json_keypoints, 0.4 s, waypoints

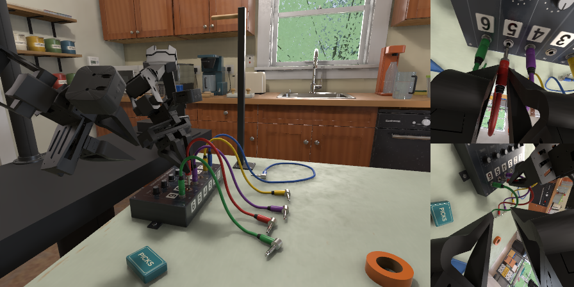R 373 -185 180, 29 72 -63, -11 68 73, 26. L 396 -41 102, 56 -2 -83, 3 100 0, 12. Camera 646 -494 295, -37 89 -27, 93 38 -2
{"right": {"points": [338.9, -271.5, 255.7, 375.8, -200.3, 163.6, 370.7, -169.4, 196.6]}, "left": {"points": [328.7, -38.8, 202.0, 396.0, -24.9, 102.4, 395.1, -56.4, 102.4]}}

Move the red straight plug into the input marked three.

{"right": {"points": [339.1, -272.0, 255.4, 376.4, -200.4, 163.7, 371.2, -169.7, 197.0]}, "left": {"points": [328.2, -38.7, 211.3, 394.6, -29.5, 111.2, 393.6, -51.3, 111.0]}}
